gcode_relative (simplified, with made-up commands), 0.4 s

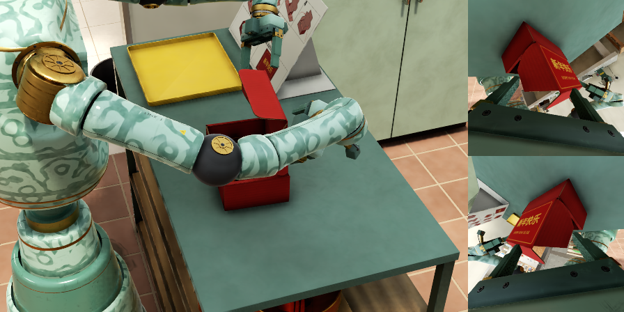R 531 -169 217, -23 73 -64, -52 -65 -55, 102. L 555 121 215, -32 -71 -63, 46 -70 55, 101. Base. Camera 42 -1409 1228, 22 75 -63, 96 -29 -2

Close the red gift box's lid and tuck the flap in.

T1 G91 G1 X-7.4 Y18.4 Z-1.0 A-3.4 B-1.3 C3.0 S101.6
T2 G91 G1 X-6.3 Y-17.4 Z-1.4 A3.3 B-1.7 C-6.6 S101.1
